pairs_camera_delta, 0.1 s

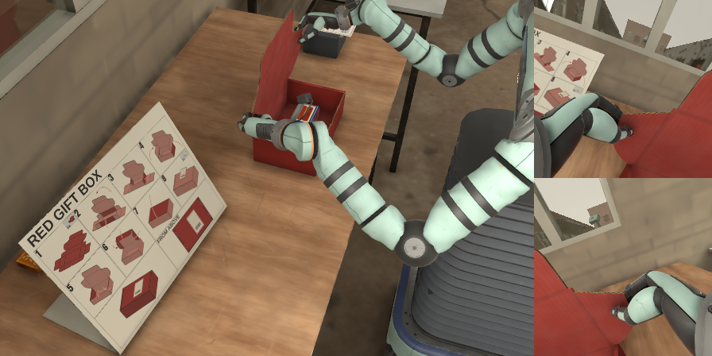R 83 -370 1537, -66 74 -13, -69 -52 50, 0, tips 12 32 104, 19 41 105, 3 44 106. L -29 -139 1314, -12 -35 93, 99 -9 9, 0, tips 12 -36 104, 18 -45 105, 3 -49 105. Base. Camera 1033, 0 -70 -72

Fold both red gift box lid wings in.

R: position x=+5 y=+5 z=-5 rotation rx=-0.5 ry=+3.2 rz=+3.2 thumb thumb_x=+4 thumb_y=+16 thumb_z=-6 index index_x=-3 index_y=-10 index_z=-5 middle middle_x=+1 middle_y=-6 middle_z=-3 | L: position x=+9 y=-2 z=+3 rotation rx=+0.0 ry=-3.4 rz=-3.6 thumb thumb_x=+3 thumb_y=-14 thumb_z=-6 index index_x=-1 index_y=+10 index_z=-4 middle middle_x=+0 middle_y=+7 middle_z=-3 | base forward=+0 left=+0 turn_left=+0.0
